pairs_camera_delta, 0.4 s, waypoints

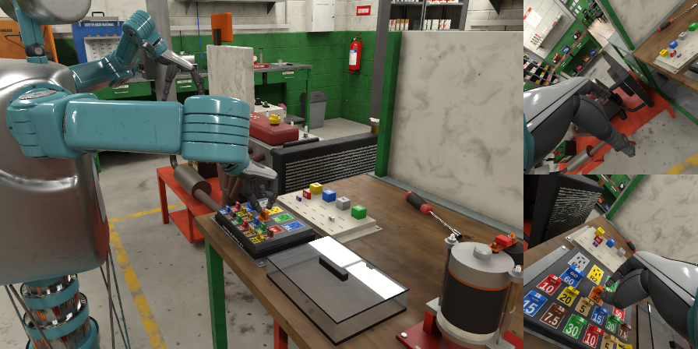R 4 78 947, 9 92 39, 89 -25 37, 4, tips 15 35 123, 16 62 125, 7 45 64. L -236 -239 1171, 2 93 36, -87 19 -45, 96, tips 15 12 123, 21 -106 124, 4 -106 125. Base. Camera 480, -2 -93 -36

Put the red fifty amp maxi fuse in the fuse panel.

R: position x=+39 y=-52 z=+23 rotation rx=-0.1 ry=+0.3 rz=+0.4 grip=+1 thumb thumb_x=+0 thumb_y=-3 thumb_z=+1 index index_x=+1 index_y=+1 index_z=+0 middle middle_x=-1 middle_y=-3 middle_z=+8 | L: position x=+0 y=+1 z=+0 | base forward=+0 left=+0 turn_left=+0.0
